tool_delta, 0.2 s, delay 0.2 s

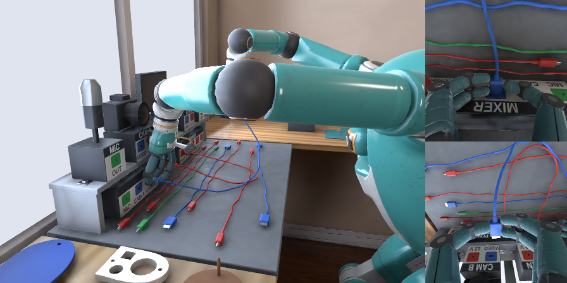R 40 192 969, -18 98 5, -27 0 -96, 14, tips 0 -17 129, 12 14 130, -12 14 131. L -148 315 744, -21 98 8, -30 1 -95, 20, tips 0 20 129, 12 -17 130, -12 -18 130. Base. Camera 346, 0 27 96, 100 1 0

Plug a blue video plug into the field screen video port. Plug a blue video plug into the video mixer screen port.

R499512499500500500486t500520487i500480484m500482490 L501500493500500500508t500504500i500495500m500495500 B500500500
